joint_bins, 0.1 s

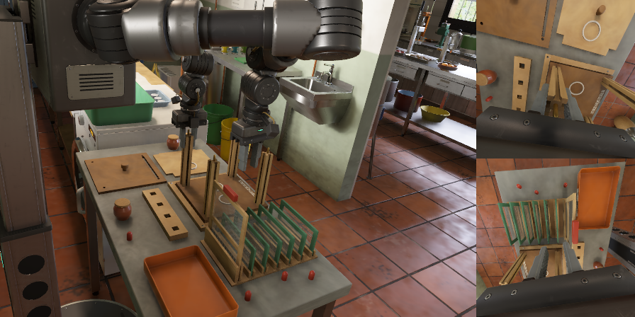R joints 104 44 -122 132 -67 -7 78, 391 -296 307, 0 0 -100, -100 -9 0, 30. L joints 87 7 -121 105 -61 -11 91, 422 82 193, 0 1 -100, 100 -8 0, 28. Torso joints 927. Base. Camera -183 -975 762, 56 70 -45, 81 -57 12

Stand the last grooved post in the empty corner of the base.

128 128 128 128 128 128 128 69 128 128 128 128 128 128 128 97 128 128 128 128
